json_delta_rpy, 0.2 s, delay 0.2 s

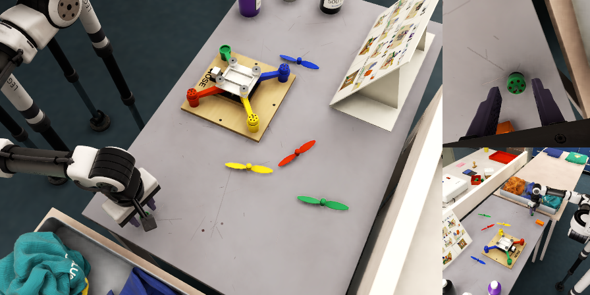R 609 -276 44, 0 0 -100, -21 -98 0, 40. Base. Camera 965 -440 896, -29 40 -87, 87 48 -7

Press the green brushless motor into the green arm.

{"arm": {"position": {"x": -0.3, "y": -0.1, "z": -5.9}}}
